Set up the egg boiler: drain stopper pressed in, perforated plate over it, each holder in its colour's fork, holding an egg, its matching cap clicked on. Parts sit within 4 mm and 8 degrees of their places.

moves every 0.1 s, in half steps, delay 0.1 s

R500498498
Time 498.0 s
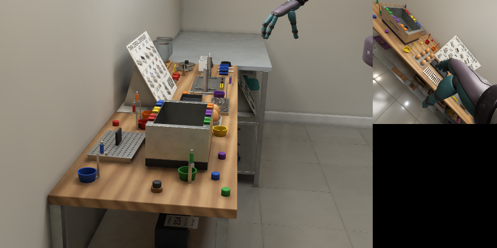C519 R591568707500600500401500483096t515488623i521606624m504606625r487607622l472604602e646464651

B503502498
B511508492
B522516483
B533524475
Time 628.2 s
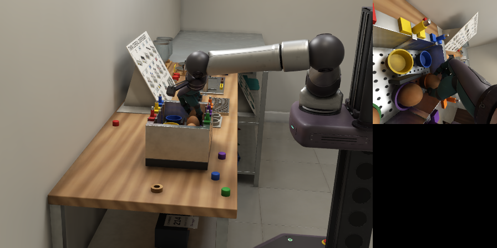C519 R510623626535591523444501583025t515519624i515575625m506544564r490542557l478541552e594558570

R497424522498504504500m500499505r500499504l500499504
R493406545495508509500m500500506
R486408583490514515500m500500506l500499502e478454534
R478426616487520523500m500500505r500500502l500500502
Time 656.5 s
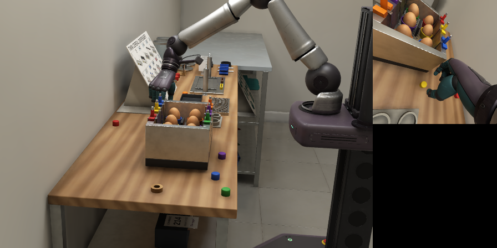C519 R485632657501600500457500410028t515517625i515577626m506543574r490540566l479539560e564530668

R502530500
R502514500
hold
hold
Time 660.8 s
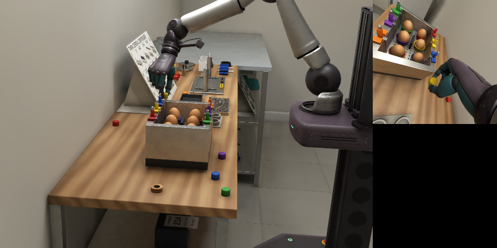C519 R484610650499600500456500410009t515530624i515564625m506544565r491541557l479541552e571523663

R486404365500504500500
R485424355500504500500m500501499r500502499l500501500
R487448355500506500500
R488470366
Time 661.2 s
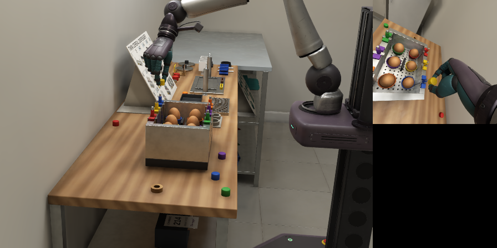C519 R482595629500600500454500411009t515530624i515564625m506544563r490542556l478542551e576518654

R492498394498504500500
R493520427
R497532459
R500532482
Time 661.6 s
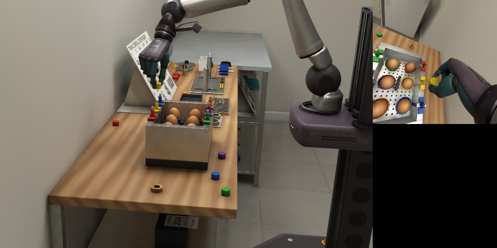C519 R480595612500600500452500412009t515530624i515564625m506545563r490543556l478542551e575518648

R503522494
hold
R502504502
hold
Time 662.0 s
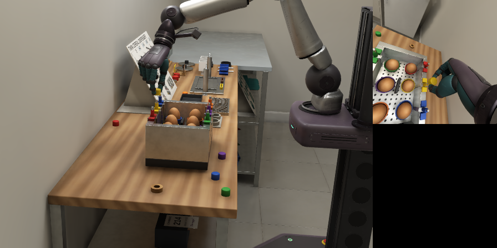C519 R480599610500600500452500412009t515530624i515564625m506545563r490543556l478542551e573519647

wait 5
R504498502
hold
hold
R502498502
hold
hold
R502506502502502500500
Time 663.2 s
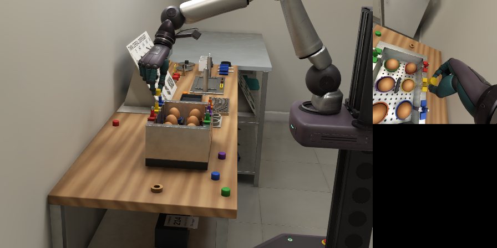C519 R480599611500600500452500412009t515530624i515564625m506545563r490543556l478542551e573519647

R504514502504502502500
R504520500
R504522500
R502520502
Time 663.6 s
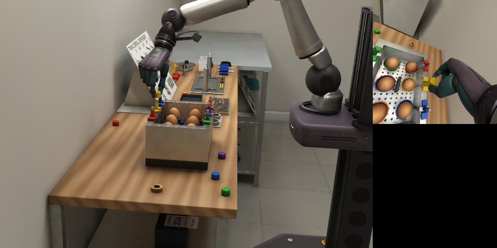C519 R480601611499600501451501413009t515530624i515564625m506545563r490543556l478542551e573519647

R502516502
hold
hold
hold
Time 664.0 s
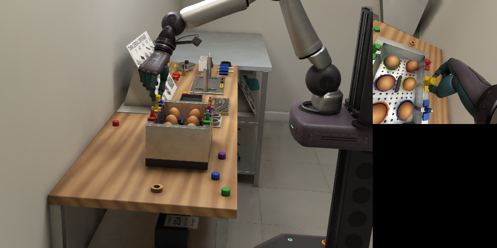C519 R480604611499600501451501413009t515530624i515564625m506545563r490543556l478542551e573520647

hold
R502504502t500505499i501495499
R502506502t499500500i500499500
Rt500498500i500502500
R502500500t500497500i500503500
R504482500
